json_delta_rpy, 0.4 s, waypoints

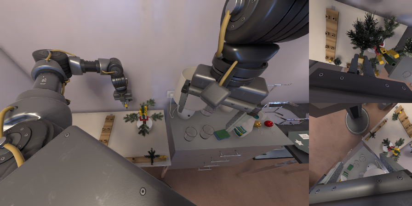R 317 -1 649, 0 0 -100, 0 100 0, 110. L 453 451 311, -2 -1 -100, 56 -83 0, 15. Base. Camera 120 38 868, 59 32 -74, 48 -88 0

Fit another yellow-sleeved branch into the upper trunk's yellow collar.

{"right": {"position": {"x": 0.2, "y": 0.0, "z": 0.7}}, "left": {"position": {"x": 51.3, "y": -55.2, "z": -5.8}, "rotation": {"roll": 0.3, "pitch": -1.0, "yaw": 33.4}, "grip": 0.07}}
